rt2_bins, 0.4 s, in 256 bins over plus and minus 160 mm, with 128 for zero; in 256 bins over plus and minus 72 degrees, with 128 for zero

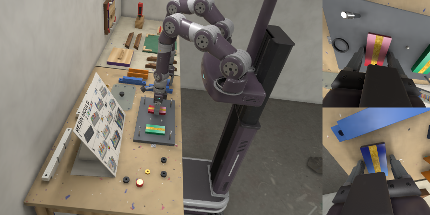R 320 -318 14, 0 0 -100, 99 -12 0, 73. L 358 5 42, 0 0 -100, 0 100 0, 68. Base. Camera 373 1103 922, -3 -78 -62, -99 -5 11

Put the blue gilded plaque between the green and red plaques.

0 128 128 127 127 128 128 132 128 148 147 128 129 161 70 128 128 128
